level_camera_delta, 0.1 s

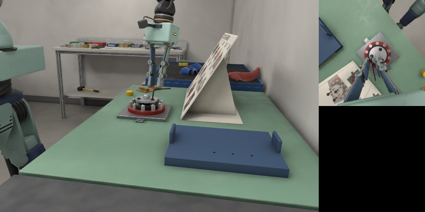R -8 172 872, -11 98 -16, -83 0 56, 22. Base. Camera 1137, 1 29 96, 100 -2 0

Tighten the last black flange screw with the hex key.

R501509500500508500500
